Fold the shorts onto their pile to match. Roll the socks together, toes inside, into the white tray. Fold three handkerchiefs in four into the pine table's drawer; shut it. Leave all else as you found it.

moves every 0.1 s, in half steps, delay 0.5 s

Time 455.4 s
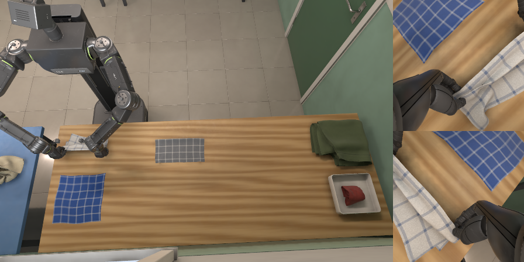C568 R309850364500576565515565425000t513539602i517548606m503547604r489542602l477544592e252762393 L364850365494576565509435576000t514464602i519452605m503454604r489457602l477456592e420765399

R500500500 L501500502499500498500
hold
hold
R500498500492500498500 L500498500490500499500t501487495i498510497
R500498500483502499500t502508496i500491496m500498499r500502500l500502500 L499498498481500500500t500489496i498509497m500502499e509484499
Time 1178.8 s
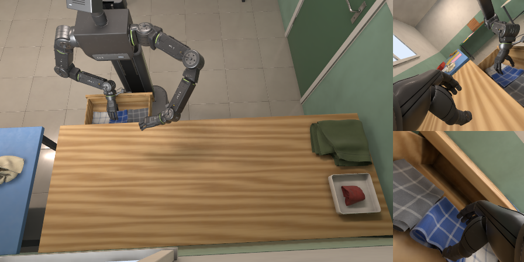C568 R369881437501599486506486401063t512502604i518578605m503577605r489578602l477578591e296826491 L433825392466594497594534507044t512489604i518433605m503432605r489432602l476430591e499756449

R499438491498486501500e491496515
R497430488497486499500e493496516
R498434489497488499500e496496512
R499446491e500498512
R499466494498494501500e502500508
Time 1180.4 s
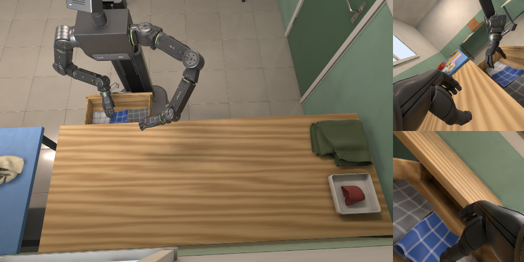C568 R369863434502599485518485403075t513496604i518583605m503583605r489584602l477583588e294825495 L433825392466594497594534507044t512489604i518433605m503432605r489432602l476430591e499756449

R441478480475502494500e448452506
R445480483476504496500e455456504
R453484484482504497500e467464504
R470490490487502498500
hold
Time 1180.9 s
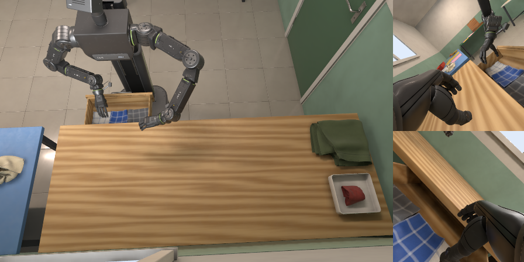C568 R358857431506596471520471406075t513496604i518583605m503583605r489584602l477583588e282817497 L433825392466594497594534507044t512489604i518433605m503432605r489432602l476430591e499756449

hold
hold
R499500503
hold
B497500500
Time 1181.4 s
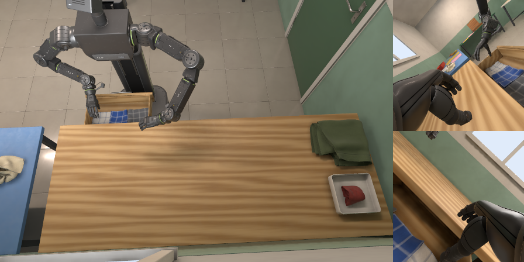C568 R348853426508590458517457411075t513496604i518583605m503583605r489584602l477583588e273808498 L433825392466594497594534507044t512489604i518433605m503432605r489432602l476430591e499756449

B487500500
B473500500
B460500500
B450500500
B442500500
B438500500
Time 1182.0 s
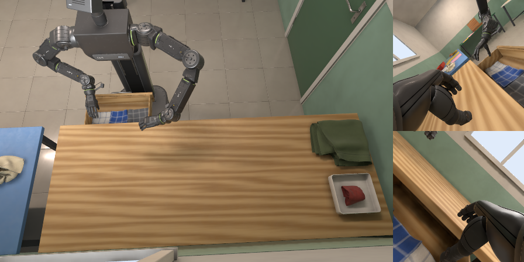C568 R347853427508590457517456412075t513496604i518583605m503583605r489584602l477583588e273808501 L433826393466594498594534507044t512489604i518433605m503432605r489432602l476430591e499756452

B438500500
B442500500
B449500500
B459500500
B471500500
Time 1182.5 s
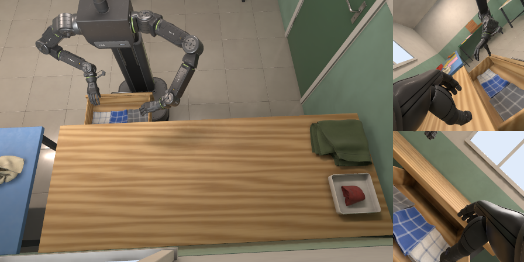C568 R346853455508590456517456412075t513496604i518583605m503583605r489584602l477583588e272807528 L432825421466594497594534507044t512489604i518433605m503432605r489432602l476430591e498756479

B486500500
hold
hold
hold
hold
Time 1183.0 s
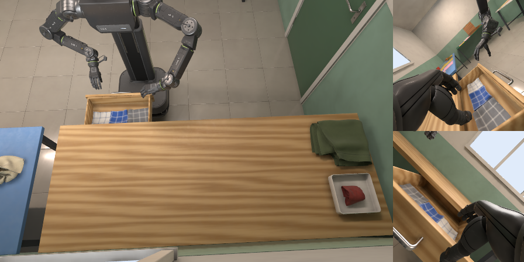C568 R345852479508590456517455412075t513496604i518583605m503583605r489584602l477583588e271808549 L431825445466594497594534507044t512489604i518433605m503432605r489432602l476430591e497756500

hold
R495514510492502498500
R490534514485504498500
R487552520476506496500
R486562523472506496500
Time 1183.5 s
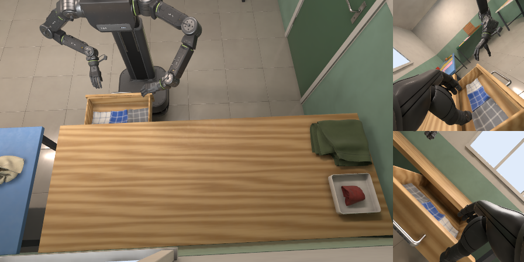C568 R345853480508590457517456412075t513496604i518583605m503583605r489584602l477583588e271808553 L431825446466594498594534507044t512489604i518433605m503432605r489432602l476430591e497756504

R489570521471504495500
R495578515472504496500
R499586510475504497500
R502588503475502497500
R503576501477502498500
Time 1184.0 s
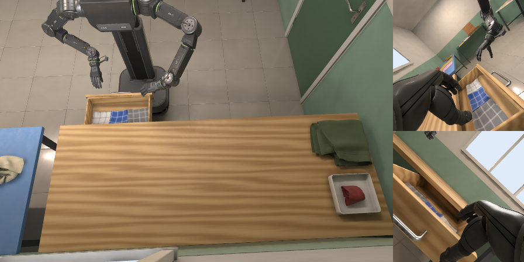C568 R343858482508585448514448416075t513496604i518583605m503583605r489584602l477583588e272808557 L431825446466594497594534507044t512489604i518433605m503432605r489432602l476430591e497756504

R501558494480500498500
R501536486487500498500
R501522476492500498500
R502510468
R501504467
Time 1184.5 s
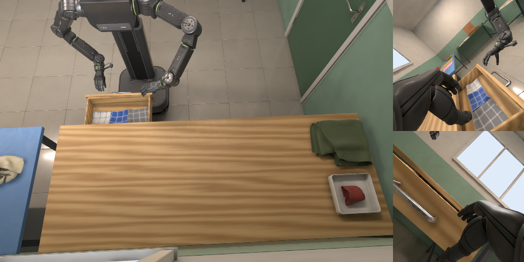C568 R342875484509573432510431428075t513496604i518583605m503583605r489584602l477583588e281816562 L431825446466594497594534507044t512489604i518433605m503432605r489432602l476430591e497756504

R501500467
R500498465
R499498461
R500500458
R500500458m500502500
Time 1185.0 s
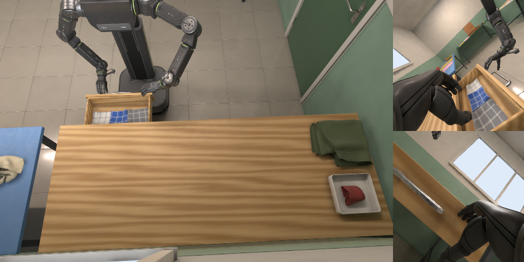C568 R343882479510566426508425434075t513496604i518583605m503583605r489584602l477583588e288822558 L431825446466594497594534507044t512489604i518433605m503432605r489432602l476430591e497756504

R502500457
R500498455
R501498452i499501500m500502500
R502498450
R500498446r500502499
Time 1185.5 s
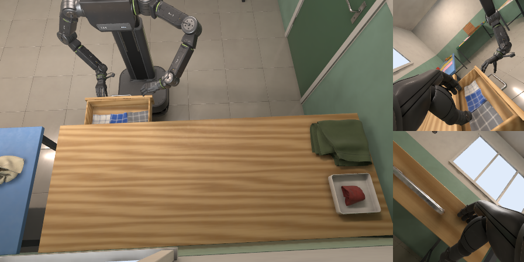C568 R343882471510566426509425434074t513496604i518582605m503582605r490583602l477583588e289823554 L431825446466594497594534507044t512489604i518433605m503432605r489432602l476430591e497756504

R499498442m500503500
R500498439i500502499
R501498436m500503500
R502498435r500501500
R502500435
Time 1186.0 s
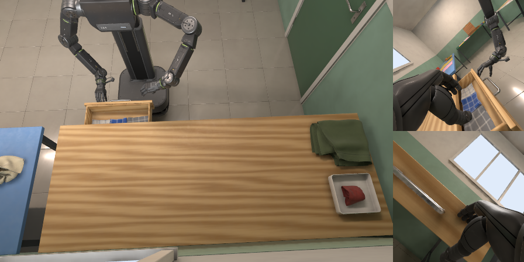C568 R344882460510566426508425434074t513496604i517582606m503582605r489583602l477583588e292825547 L431825446466594497594534507044t512489604i518433605m503432605r489432602l476430591e497756504

R502498438m500504500
R501498441
R500498443r500500501
R501498445
R501498452i500500501
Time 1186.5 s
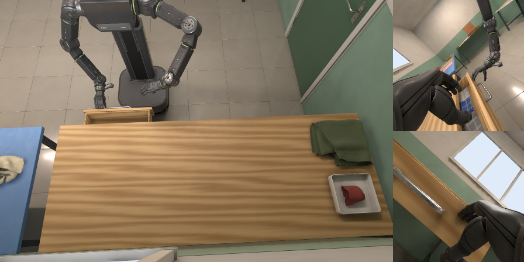C568 R344882448510566426508425434074t513496604i517583605m504582605r490584602l477583588e295827541 L431825446466594497594534507044t512489604i518433605m503432605r489432602l476430591e497756504

R502498457
R500498462i500499500m500504499
R500498465
R499500468
R500500469r500500499
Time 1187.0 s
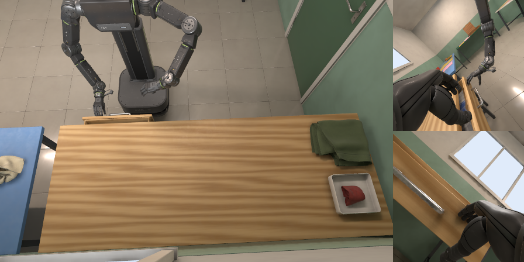C568 R345882436510566426508425434075t513496604i517584605m504583605r490584602l477583588e299828532 L431825446466594497594534507044t512489604i518433605m503432605r489432602l476430591e497756504

R501500471m499503500
R500498474
R500498477
R499498479
R499500484
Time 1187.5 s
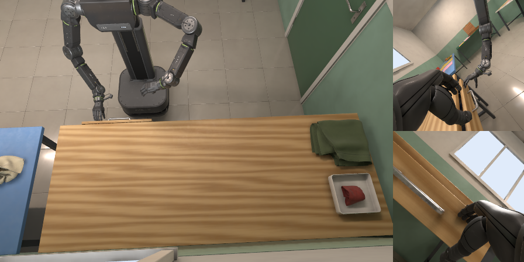C568 R345882428510566426509425434075t513496604i517583605m504584605r490583603l477583588e302828526 L431825446466594497594534507044t512489604i518433605m503432605r489432602l476430591e497756504

hold
hold
hold
hold
R499500498m500502501
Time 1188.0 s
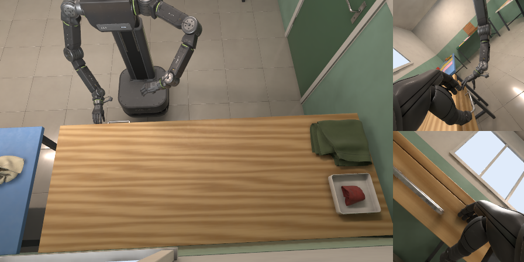C568 R345882422510566426509425434075t513496604i517583605m503583605r490583602l477583588e304827521 L431825446466594497594534507044t512489604i518433605m503432605r489432602l476430591e497756504

R500500496
R499500491
R501500490
R500500488
R500500488
R498500489
R499500491m499501500
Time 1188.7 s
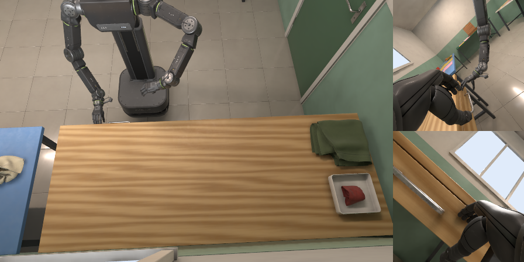C568 R345882421510566426508425434075t513496604i517583605m504584606r490583602l477583588e305827520 L431825446466594497594534507044t512489604i518433605m503432605r489432602l476430591e497756504

R499500491
hold
R499500494
Rm500503500
Rm500504500
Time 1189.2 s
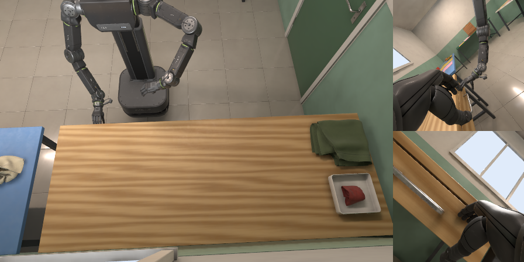C568 R346882419510566426508425434075t513496604i517583605m503584606r490583602l477583588e306827518 L431825446466594497594534507044t512489604i518433605m503432605r489432602l476430591e497756504

Ri501501500r500501501
hold
Rm500505499
R499502503t500499500i501503500m500506499r499503500 Lt500502500i500498500m500498500r500498500l501498500
R498502513504500500500m500507499 L499500503
R498500527t500499500i500504500m500507500r499504499l500501499 Lt500504500i500496500m500496500r500496500l501498501
R497498542t500499500m500506500 L501498506
R497496549503500501500t500499500m500501500l500502499 L501498509t500504500i500496500m500496500r500496500l500498501
R497494549504500500500i500499500m500497500 L502498511
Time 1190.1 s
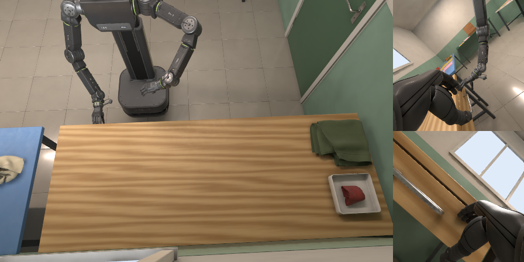C568 R346881418509566425508425435073t513496604i518582605m503581605r490582603l477583588e307827517 L431825446466594497594534507044t512489604i518433605m503432605r489432602l476430591e497756504

R498492546507500500500t500499500 L502498511t500505500i500496500m500496500r500496500l500495499
R497488544510498501500 L503498512
R497482544511498503500t500499500i500501500m500500501l500501499 L502498515t500505500i500496500m500496500r501496500l500495498
R496474543513498502500 L504498518i500497500m500497500
R497468544513498502500t500499500i500501500m500501500r501501500 L503498520t500504500i500495500m500495500r500495500l499495498
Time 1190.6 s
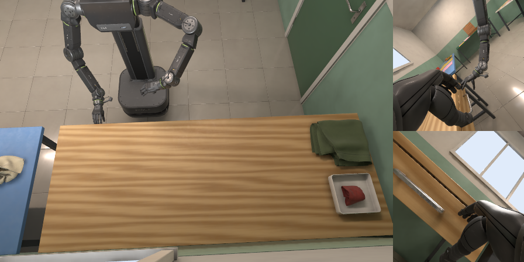C568 R345882423509568427508426433080t513494604i518587605m503589605r489586602l477582589e304828522 L431825447466594497594534507052t512493604i518428605m503428605r489428603l477427592e497756504

R496464543510498501500l499502499 L505500520
R496460543510498501500t500499500i500501500m500501500r500502500l499503498 L504500521t500505500i500495500m500495500r500495500l499495498
R495458541510500501500m500501500 L505498523l500496498
R495458538510500501500t500499500i500501500m500501500l499503498 L505498523t500505500i500496500m500496500r500496500l500496498e512508519
R496460535508500502500t500499500e480486513 L505498523e512510519
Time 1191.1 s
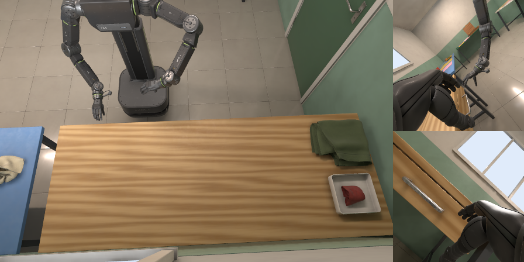C568 R345879433509573432510432428080t513493604i518587605m503587606r489586602l477584588e298828532 L432825449466594497594534507063t512499604i518423605m503423605r490423603l477423591e499756506

R497462533507498500500t500498500i500502500m500501500r500501500e464480510 L505500520t501504499i500496499m500496500r500496499l499495498e512510519
R496466531506498501500e465482508 L504500518i500498500
R496470528506498501500i500501500m500502500r500501500l500504498e467482504 L503498517t500504499i500496499m500495500r500495500l500496498
R498474523504500500500m500501500e477484505 L501498513t500503499
R499482517504500500500i500502499 L502498511r500498500
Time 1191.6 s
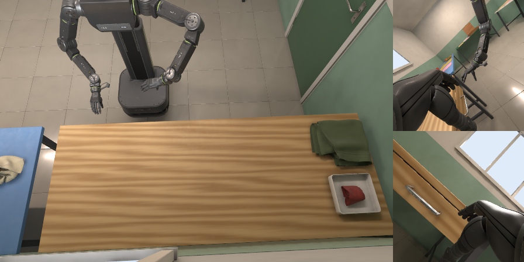C568 R344871442509578439511438422080t512492604i518587605m503588605r489588602l477584588e291825540 L433825453466594497594534507076t512505604i518417605m503417605r490417603l477418589e501756510

R499490510
hold
hold
hold
hold
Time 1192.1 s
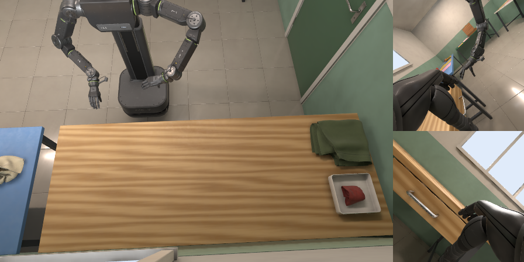C568 R343864448508581442512442420080t512490603i518588605m503589605r489590602l477587586e284821542 L434825457466594497594534507081t512510603i518411604m503411605r489410602l476413586e503757514

hold
hold
hold
hold
hold
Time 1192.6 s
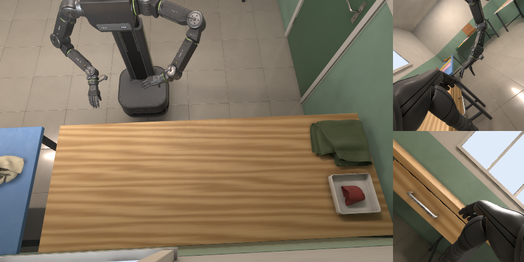C568 R343863449509582443512443419080t513490603i518589604m503589605r489590602l477588586e283820542 L434825457466594497594534507081t513511603i518411604m503410605r489410602l477412586e503757514

hold
hold
hold
hold
hold
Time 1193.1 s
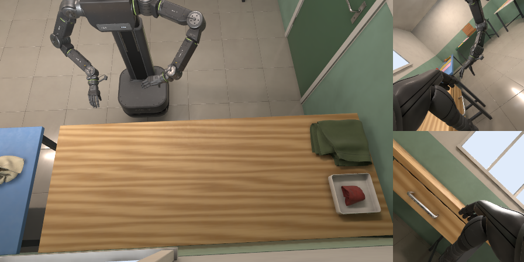C568 R343863449508582443512443419080t513490603i518589604m503589605r489590602l477588586e283820542 L434825457466594497594534507081t513511603i518411604m503410605r489410602l477412586e503757514

done
